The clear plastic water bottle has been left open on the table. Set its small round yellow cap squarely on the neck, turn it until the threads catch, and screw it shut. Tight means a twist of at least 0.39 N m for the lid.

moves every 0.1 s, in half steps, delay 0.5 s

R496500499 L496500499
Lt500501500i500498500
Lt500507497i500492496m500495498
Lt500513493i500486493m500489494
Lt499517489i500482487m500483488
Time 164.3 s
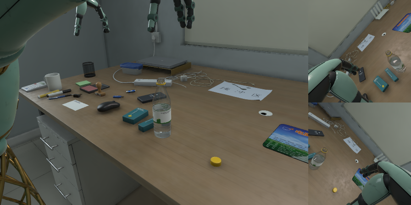C523 R505510357500600500570500571080t513490603i518589604m503590605e484492291 L453515413500600500430500429080t513510603i518411604m503411605e384465418

Lt499514489i500485489m500487490
Lt499509492i500491492m500491493
Li500495495m500494495
Li500498498m500496497
Lt501501499
hold
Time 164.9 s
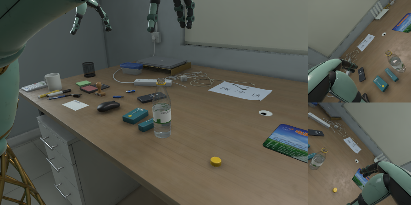C523 R505510357500600500570500571080t513490603i518589604m503590605e484492291 L453515413500600500430500429080t512522597i518399598m503400600e384465418

Ri501500500
Rm501500500
Ri502500500m502500500
hold
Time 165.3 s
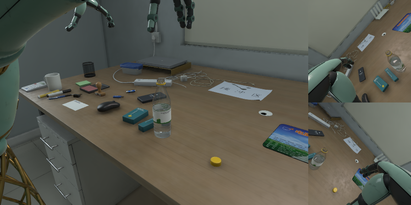C523 R505510357500600500570500571080t513490603i518589604m503590605e484492291 L453515413500600500430500429080t512531590i518390590m503390591e384465418

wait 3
R498502501t500501500i500499500m500499500 L498502501499500498500i500502501m500501500
R505512505t500509501i500493501m500491500 L501512504496498493500t500493506i500506505m500509507
R515526510i500492501m500488500 L505524509492496486500t500490508m500510508
R527544516t500507501i500493501m500489500 L508536514488492478500i500505504m500504504
R534558520500498500500t500506500i500495500m500495500 L511546518484490471500t500499500i500506504m500504503
R537564521i500496500m500498500 L513552517481490468500t500502498
R537564521499498498500t500511501i500496501m500495500 L512554515481490468500t500502499
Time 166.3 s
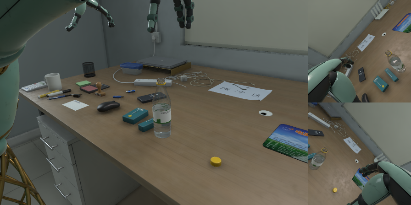C523 R505510357500600500570500571080t513490603i520589604m505590605e484492291 L453515413500600500430500429080t512531589i518390590m503389591e384465418

R536564519t500501500i500499500m500499500 L514552513482488470500t500499501
R536564517501498498500 L514552513482488470500
R534566518m500502500 L516552512483490467500t500498501
R532566518502498499500 L516552512483490467500t500496502i500505502m500502501
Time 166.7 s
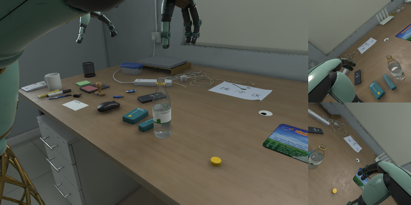C523 R511520360499600500570500572066t513499605i520579606m505577605e486495292 L456523415516598491434504425080t513523596i518397595m503397597e382468423

R532568518 L516552512481488468500t500499501i500500501m500499500
R531568516499498498500 L518552512481488468500i500499500m500499500
R529568515 L520552511483490467500
R527570516 L520552511483490467500
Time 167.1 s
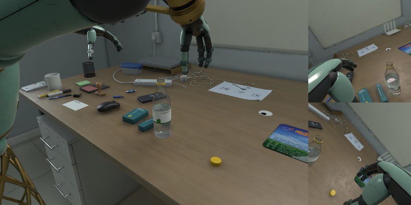C523 R520534365500600500569500573059t513504605i520576606m505575605e488497295 L461535418540589480442507419080t513523596i518400597m503400599e382477430

R525570514502498499500e515526541 L520552507483490467500
R522572513e513532542 L522552506483490467500
R520574511501498498500e512534544 L522552504483488469500
R515572510 L523552502482488470500
